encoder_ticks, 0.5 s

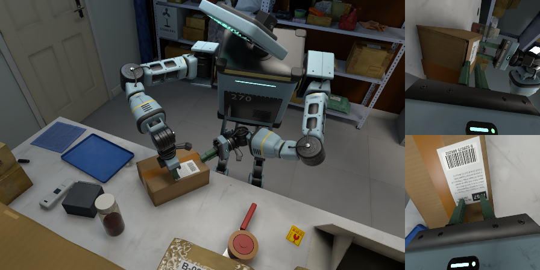R joints 122 51 -114 102 -81 70 -85, 478 -271 878, -9 10 -99, 74 67 0, 33. L joints 91 5 -117 114 -24 -69 10, 373 -166 882, 66 -72 -23, 15 -17 97, 12. Torso joints 430. Base. Camera 1141 -9 1729, -73 -16 -67, -23 97 2
3431,2631,749,3206,1132,2848,1077,33,3086,2099,719,3344,1772,1261,2165,12,430,0,0,2048

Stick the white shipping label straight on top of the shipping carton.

3431,2624,749,3254,1116,2841,1133,34,3086,2099,718,3342,1780,1264,2164,13,430,0,0,2048
